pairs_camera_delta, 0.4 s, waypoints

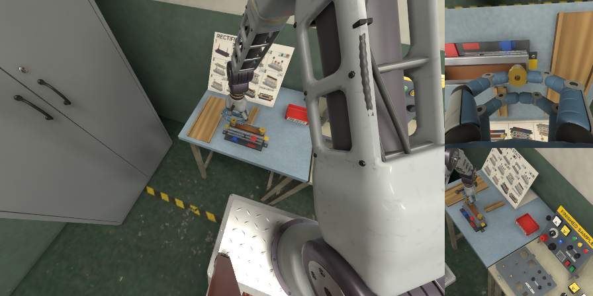R 60 -140 742, 0 48 88, -93 -33 18, 23, tips 18 -21 131, 18 18 131, -18 6 127, -18 -7 127. Camera 1502, 0 -48 -88

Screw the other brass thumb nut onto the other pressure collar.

position x=+11 y=+10 z=-5 rotation rx=+0.2 ry=+26.2 rz=+47.9 grip=-14 thumb thumb_x=+0 thumb_y=+7 thumb_z=-4 index index_x=+2 index_y=-12 index_z=-5 middle middle_x=+0 middle_y=-1 middle_z=+0 ring ring_x=+0 ring_y=+1 ring_z=+0
